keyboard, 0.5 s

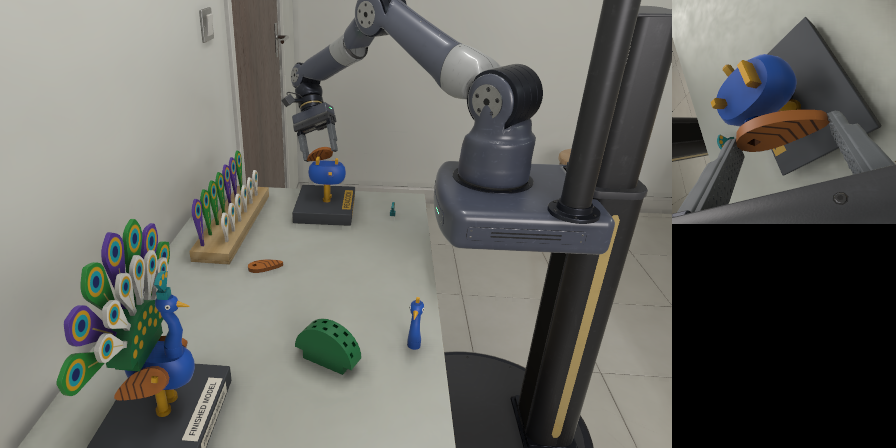R -42 495 1370, 18 77 -62, -86 43 28, 77. Base. Camera 1392, 0 46 89, 100 0 0

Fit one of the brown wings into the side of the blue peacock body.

> f2 s2 x10
